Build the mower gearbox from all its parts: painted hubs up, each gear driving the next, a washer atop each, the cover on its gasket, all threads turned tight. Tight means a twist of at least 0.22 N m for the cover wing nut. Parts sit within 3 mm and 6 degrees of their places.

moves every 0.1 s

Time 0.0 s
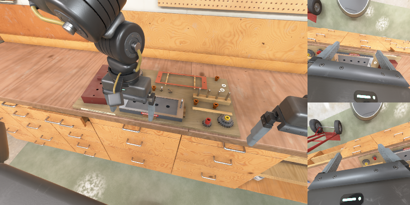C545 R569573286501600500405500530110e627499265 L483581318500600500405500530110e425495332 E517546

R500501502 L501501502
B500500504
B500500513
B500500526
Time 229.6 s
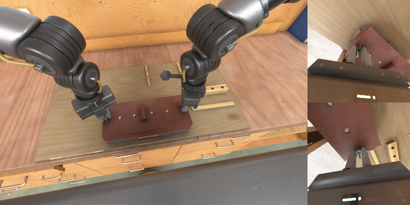C556 R528613319500600500521500598017e577511334 L455613308500600500588500547017e400519311 E491557

R500501499500558500500e500495498 L500501499500557500500e500497499
R500501499500558500500 L500501499500558500500
R500501499500558500500 L500501499500558500500
R500501499500558500500e499495498 L500501499500557500500e500497499
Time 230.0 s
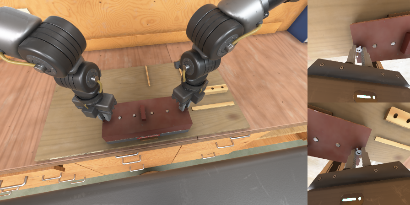C556 R528613320500600500585500552017e577511333 L455613308500600500595500469017e400520311 E491557

R500501499500558500500 L500501499500557500500
R500501498500559500500 L500501499500558500500
R500501498500558500500e499494497 L500501499500557500500
R500501498500558500500 L500501499500558500500
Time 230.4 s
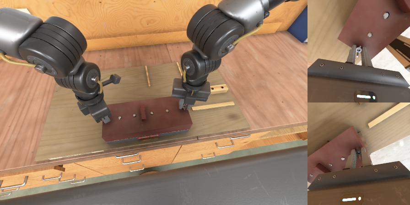C556 R528613319500600500597500475017e576510333 L455613308500600500546500411017e400520312 E491557

R500501498500559500500 L500501499500558500500e499496499
R499501498500558500500 L499501499500557500500
R499501498500558501500e499495498 L499501499500557500500
R499501498500558501500 L499501499500558500500
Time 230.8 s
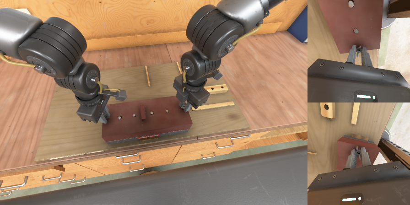C556 R528613319500600501549500413017e575509333 L455614308500600500468500405017e400520312 E491557

R499501499500558501500 L499501499500557500500
R499501499500558500500e500495497 L499501499500557500500e499497499
R499501499500558500500 L499501499500557500500
R499501499500559501500e499494497 L499501500500558500500
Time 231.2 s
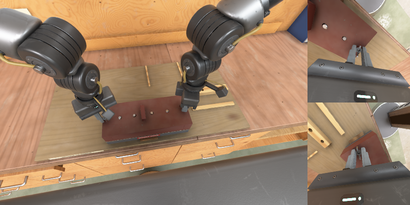C556 R528613319501600500471501404017e575508332 L455613308500600500410500457017e400520312 E491557

R499501499500555501500 L499501500500554500500
R499501499500536500500 L500501500500535500500
L500501500500515500500
hold
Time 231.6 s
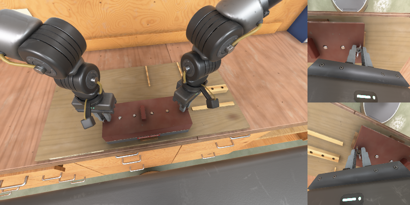C556 R528614319501600500427501432017e574507332 L455614308500600500400500507017e399521312 E491557

hold
R499501500500500501537 L500501500500500500537
hold
hold
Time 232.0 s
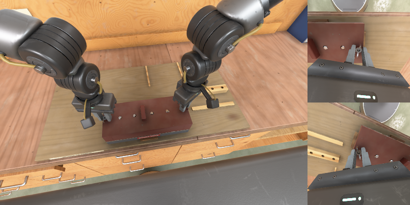C556 R528614319500600500426500432023e575507332 L455614308500600500400500507028e399521312 E491557

hold
hold
hold
R501501500500496500500 L500501499500496500500
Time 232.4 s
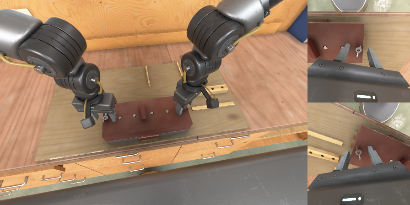C556 R528614319500600500427500432054e575507332 L455614308500600500400500507054e400521312 E491557

R500501500500477500500 L500501500500477500500e500495498
R500501499500455499500 L500501500500456500500
R500501499500443499500e500499499 L500501500500444500500
R500501500500440500500 L500501500500440500500
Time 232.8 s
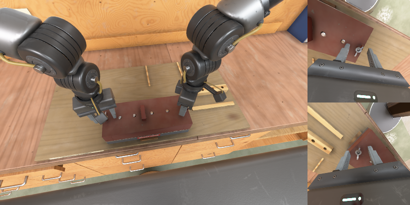C556 R528613319500600500469500405054e575508332 L455613308500600500409500458054e400521312 E491557

R500501500500440500500e502499499 L500501500500440500500e500496499
R500501500500440500500 L500501500500440500500
R500501500500440500500 L500501499500439500500
R500501500500440500500e501499500 L500502499500440500500e499496498
